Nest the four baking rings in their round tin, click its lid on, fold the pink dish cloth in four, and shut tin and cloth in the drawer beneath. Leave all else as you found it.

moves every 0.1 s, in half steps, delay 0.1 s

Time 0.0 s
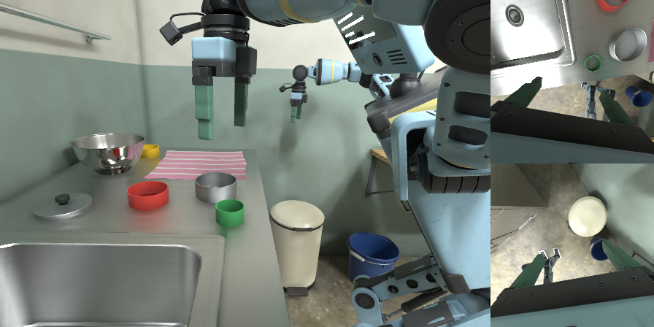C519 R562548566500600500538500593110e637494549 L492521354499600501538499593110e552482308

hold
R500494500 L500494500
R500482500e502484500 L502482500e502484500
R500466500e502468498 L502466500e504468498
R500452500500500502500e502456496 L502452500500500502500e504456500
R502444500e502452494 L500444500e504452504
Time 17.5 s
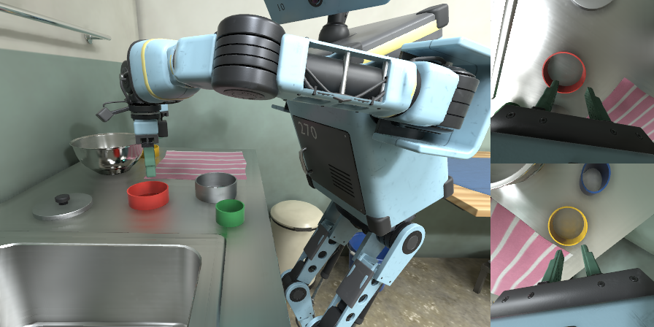C519 R414557493500600501415500552034e477499537 L444557398500600500468500595050e502495348

L503498500
hold
hold
hold
hold
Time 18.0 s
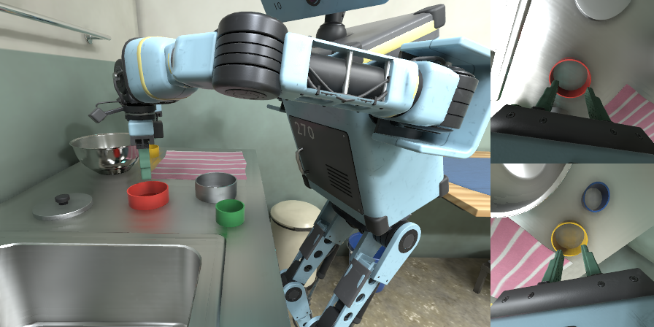C519 R411557490500600500413500550034e473499535 L443557396500600500466500594050e502495346

hold
hold
L503520497
L504538493
L504544493
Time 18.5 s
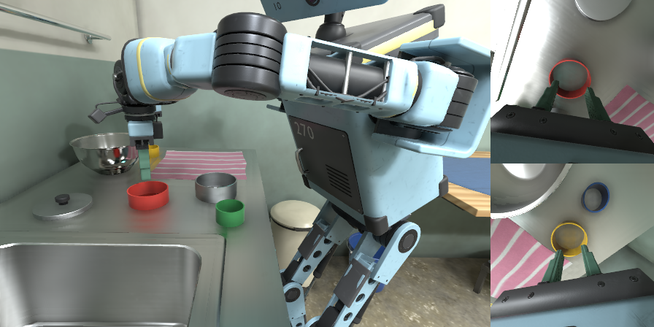C519 R411557490500600500413500550034e473499535 L443558395500600500466500594050e502495345

L500536497
L500536500
L500530500500500500518
L500518500
L500506500
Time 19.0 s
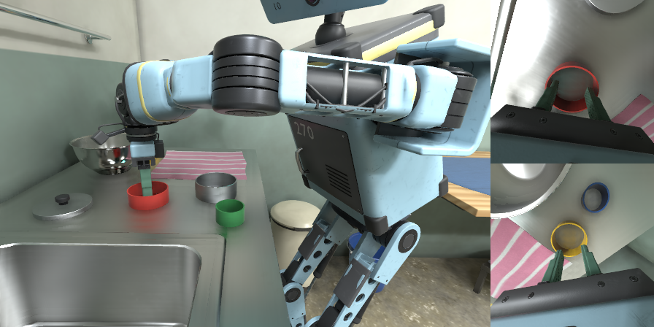C519 R411557490500600500413500550034e473499535 L443569394500600500466500594054e501501344

hold
hold
hold
L500480500
L503458500e503474497
L516440506e508458491
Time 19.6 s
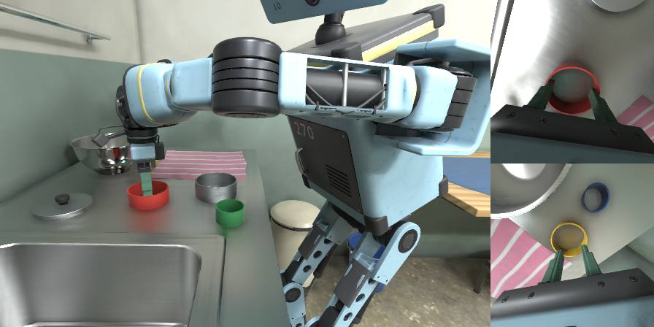C519 R411557490500600500413500550034e473499535 L443568394500600500466500594066e501501344

L535440514e511458483
L560456521e515464473
L581478528500502500500e516472469
L588488532e515476473
L590490533e513476482
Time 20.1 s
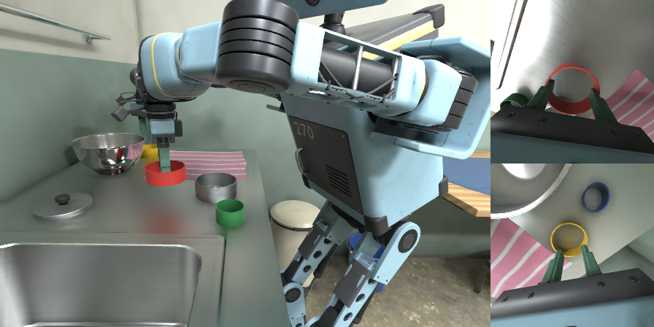C519 R411557490500600500413500550034e473499535 L456556398500600500466500594066e504491339

L590490533501502498500e510478488
L585490532
L572492526
L553492521500500500500
L528498510
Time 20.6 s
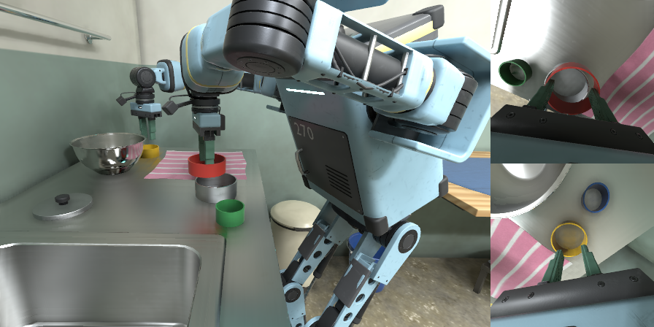C519 R411557490500600500413500550034e473499535 L479553406500600500467500594066e507485335

L507500504
hold
hold
hold
R499512494 L502516494
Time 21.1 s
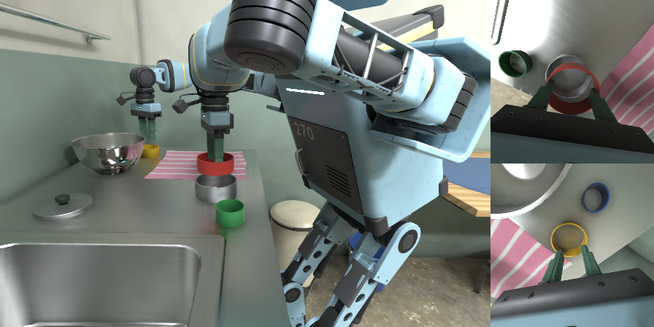C519 R411557490500600500413500550034e473499535 L482553408500600500467500594066e507485335

R497522487 L502532488
R497528485 L502542488
R497528487 L501544493
R499528494 L500544497e495518503
R501526498 L499538502e495512506
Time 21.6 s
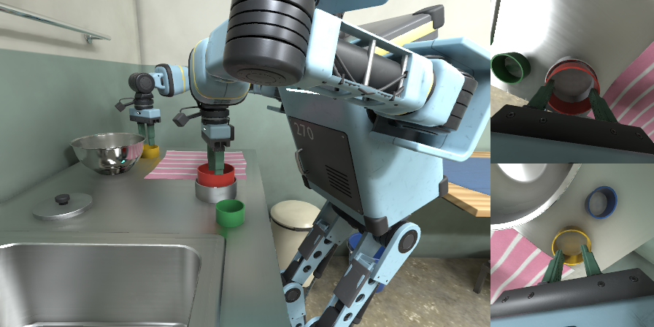C519 R410562487500600501413500550034e471501533 L483561406500600500467500594066e507489334

R500524500 L500532500
R500524500500500500518 L500526500
R500512500 L500512500
L500504500
hold
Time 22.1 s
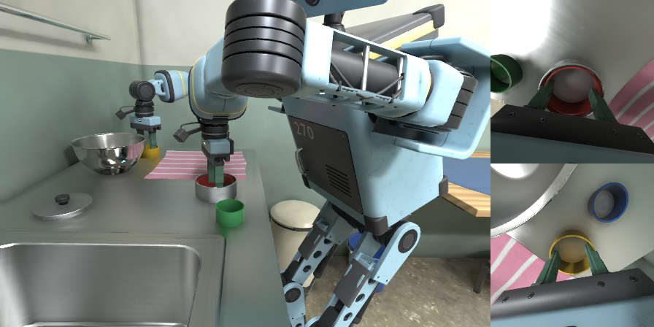C519 R410568487500600500413500550050e471503533 L483568406500600500467500594066e506493335

L500502500500500500490
hold
hold
hold
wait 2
R500476500 L500472500
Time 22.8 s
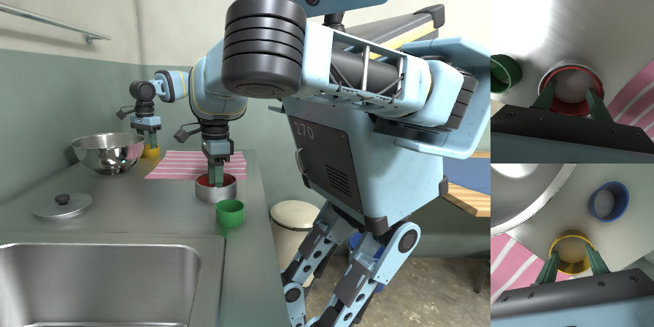C519 R410568487500600500413500550050e471503533 L483569406500600500467500594056e506493335

R504450498 L502448494500500500474
R527438486 L508440468
R556446473 L514446439
R579466461e521484525 L519462414e550474427
R592488454e521490525 L523476400
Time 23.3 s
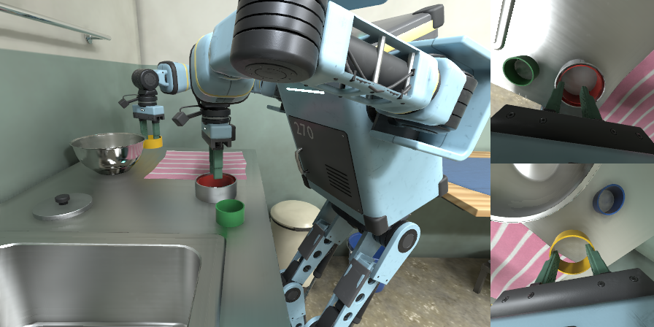C519 R416557484500600500413499550050e473500536 L484557399500600500467500595030e510487327

R597498445498500499500e510496510 L526482394
R594498437e502494501 L526482394
R590498429e490490487 L524482393
R585500425 L524484393
R581498421 L524484393
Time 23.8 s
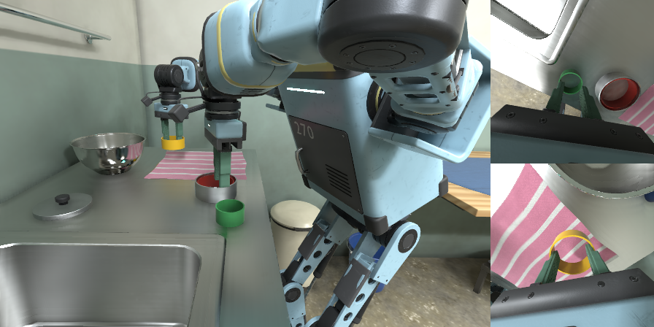C519 R441555468499600500413499550050e475497537 L490551371499600501467499595030e530485304

R579496417498502499500 L524482393
R577496416e464480437 L526482394
R576498418e463478428 L525482398
R573498415e464478415 L520486413
R570498412 L515490435
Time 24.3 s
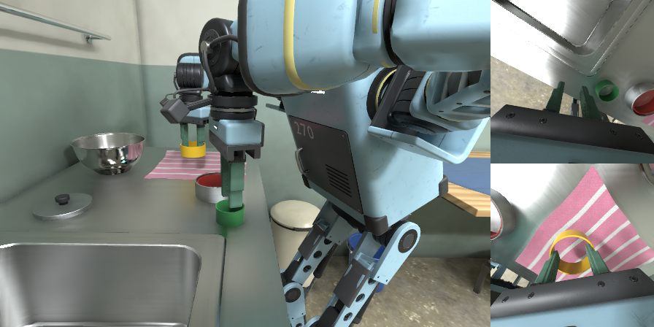C519 R462554446499600500414499551050e466493523 L496546341499600500467499595030e554489289

R562496409 L505494465498500499500
R561500405 L502500488
R548496402e484486385
R540496401e492486387
R529498415e500492406
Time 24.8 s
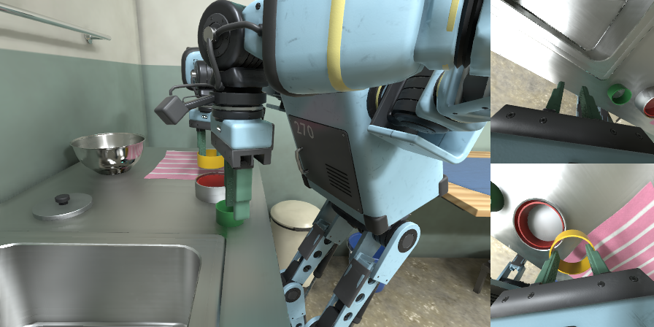C519 R479554420500600500414499551050e458489493 L498545332500600500467500595030e561490287

R518498432498502499500
R507500464
hold
hold
hold
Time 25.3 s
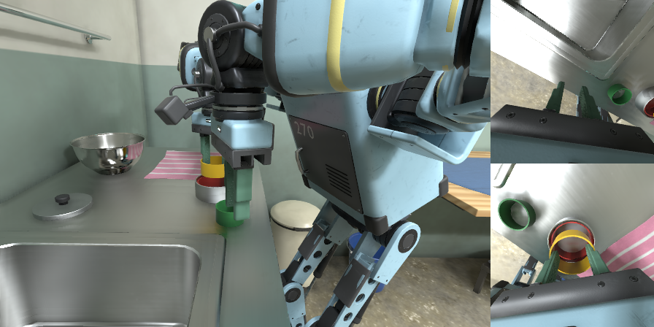C519 R483553406500600500415500552050e458488478 L498545332500600500467500595030e561490287

hold
R499520494
R499540492
R499550494
R498550499
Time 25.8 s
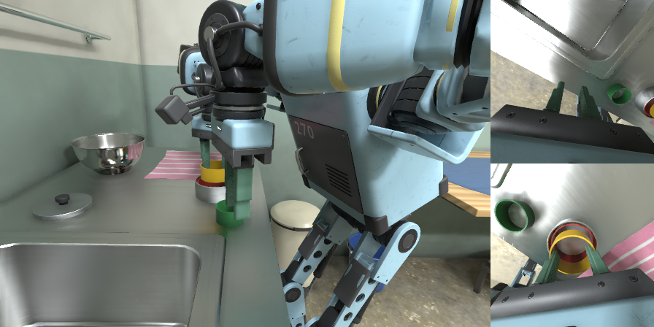C519 R483557405500600500414500552050e457491476 L498545332500600500467500595030e561490287

R500540500
R500530500
R500516500
hold
hold
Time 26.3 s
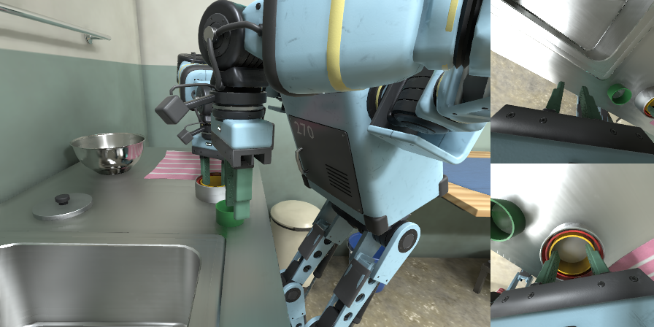C519 R483567405500600500414500552050e457496475 L498545332500600500467500595030e561490287

R500500500500500500490
hold
hold
hold
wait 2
R500476500e502478504 L496506523500500500487
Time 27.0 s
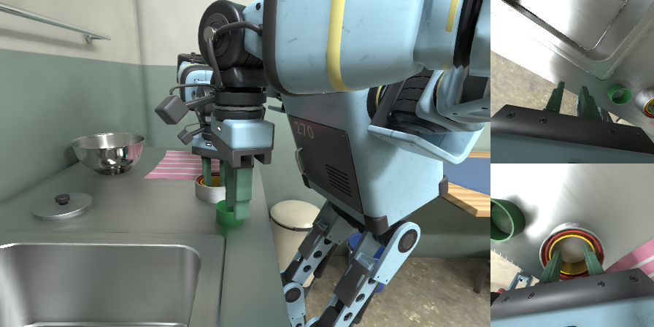C519 R483567405500600500414500552040e457496475 L498545332500600500467500595030e561490287

R501452506500498500460 L492514548
R504446529499496502500 L488520574e442488522
R508456556496494502500 L484522591e428484531
R509474580494492501500 L484524601e420488537
R505490595494488501500 L484526601e416492542
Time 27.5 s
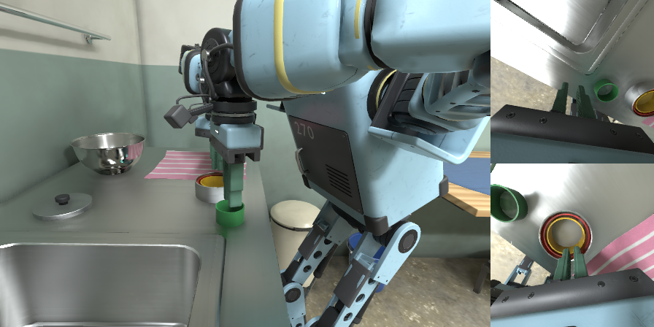C519 R484556413499600498413500549000e457490483 L496549350500600500467500595017e549488291

R486498598493488502500 L484528598e418494552
R465500596493488502500 L483524595
R449502587493488502500 L489522579
R436502580493486502500 L490516559
R429502573493484502500 L494508532
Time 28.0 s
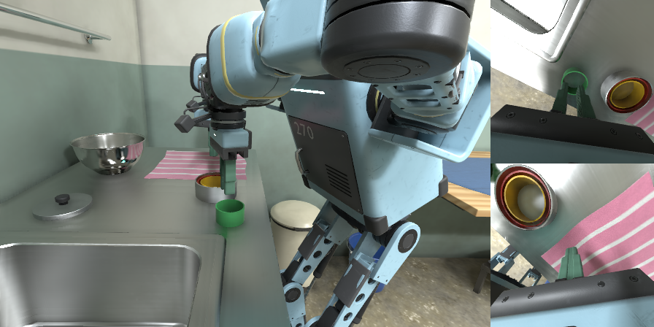C519 R477556438498600490408502538000e463493515 L493556374501600500467501594017e528487305

R424500570493486502500e551520592
R423500568493488502500e551514576
R421500567495488503500
R420500569495486503500
R421500567493486502500
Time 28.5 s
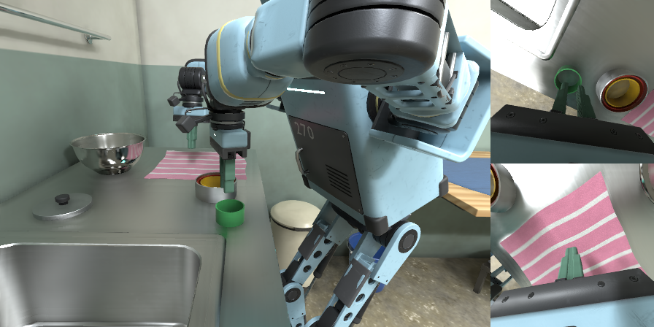C519 R456556458498599483403502526000e476499539 L492557377500600500467500594017e525487308

R419500563492486504500
R415500559492486504500
R411500554493486502500
R409500550495488503500
R407502543495490503500e483492483
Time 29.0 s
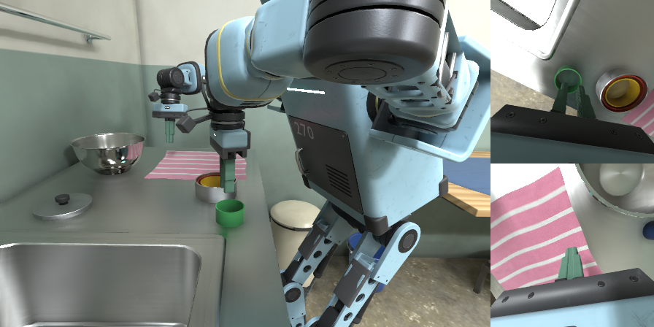C519 R433556474499597476401502513000e483503547 L492557377500600500467500595017e525487308

R404502537496492502500e475492474
R402498530497494503500e465496463
R401502525497494503500
R398500519497494503500
R401500516496494502500
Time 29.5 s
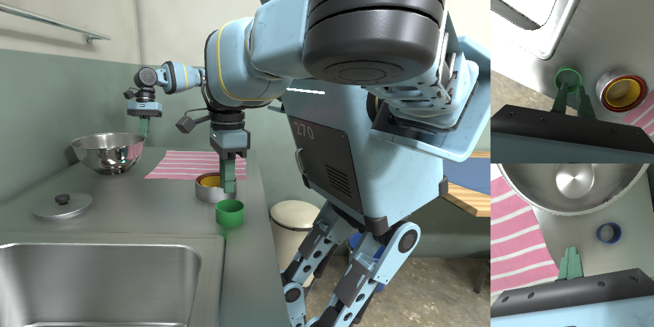C519 R406556484499596471400501506000e475502539 L492557377500600500467500595017e525487308

R417500512496494502500
R438502509499496502500
R468500504
hold
hold
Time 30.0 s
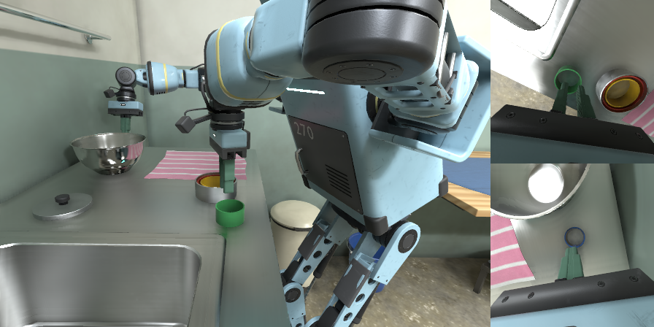C519 R390556487500595469400500502000e465504523 L492557377500600500467500595017e525487308

hold
L504520495
R498500499500498500500 L509540489
L508544491
R500500500500500500500 L505540494
